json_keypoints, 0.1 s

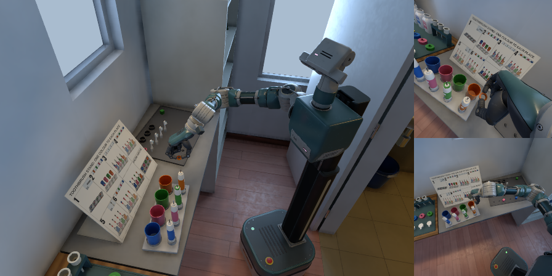R 588 -114 199, 6 25 -97, 97 -26 -1, 8, tips 18 31 107, 18 61 108, 7 45 62, -10 42 56, -22 42 51. Base. Camera 749 643 1002, -26 -70 -66, -94 33 2
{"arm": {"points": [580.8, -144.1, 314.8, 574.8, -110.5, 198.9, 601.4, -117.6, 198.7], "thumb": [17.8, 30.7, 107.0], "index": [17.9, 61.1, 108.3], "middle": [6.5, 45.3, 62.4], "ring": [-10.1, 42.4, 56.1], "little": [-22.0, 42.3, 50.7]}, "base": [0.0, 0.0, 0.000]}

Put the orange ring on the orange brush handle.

{"arm": {"points": [584.8, -120.1, 307.7, 581.8, -87.2, 191.9, 601.3, -91.6, 191.8], "thumb": [17.7, 33.4, 104.7], "index": [18.9, 55.4, 105.7], "middle": [6.6, 44.5, 63.0], "ring": [-10.5, 41.9, 56.7], "little": [-21.4, 41.8, 51.0]}, "base": [0.0, 0.2, 0.000]}
